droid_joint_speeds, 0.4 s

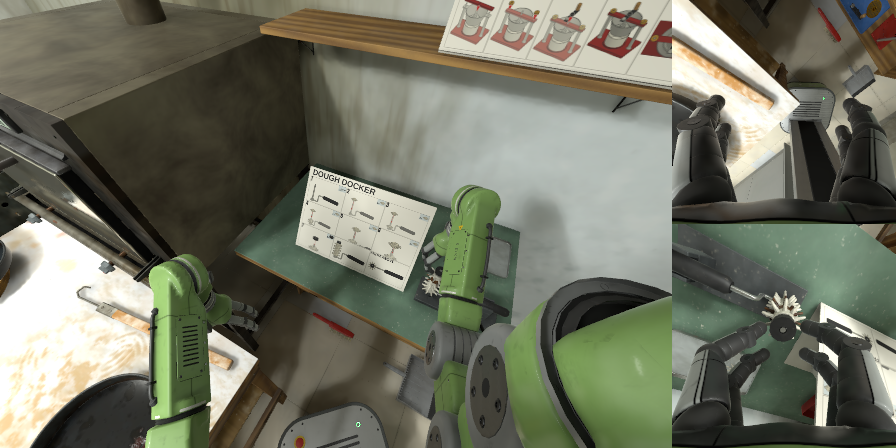R joints 32 -17 67 64 118 151 11, 419 -408 147, 0 0 -100, 26 97 0, 36, tips 18 -26 146, 18 26 146, -18 26 146, -18 -26 146. L joints 1 -47 85 69 128 137 -142, 394 201 129, 0 0 -100, 0 -100 0, 126, tips 18 74 147, 18 -74 147, -18 -74 147, -18 74 147. Torso joints 823. Base. Camera 107 -19 806, 62 -15 -77, -24 -97 0

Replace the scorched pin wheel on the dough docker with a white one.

[0.09, -0.03, 0.00, 0.03, 0.01, 0.00, 2.07, 0.72, 0.000, 0.000, 0.000, 0.000, 0.000, 0.000, 0.000, 0.000, 0.000, 0.000, 0.000, 0.000, 0.00, 0.00, -0.01, 0.00, 0.01, -0.01, 0.01, 0.00, 0.000, 0.000, 0.000, 0.000, 0.000, 0.000, 0.000, 0.000, 0.000, 0.000, 0.000, 0.000, 0.003, 0.000, 0.000, 0.000]
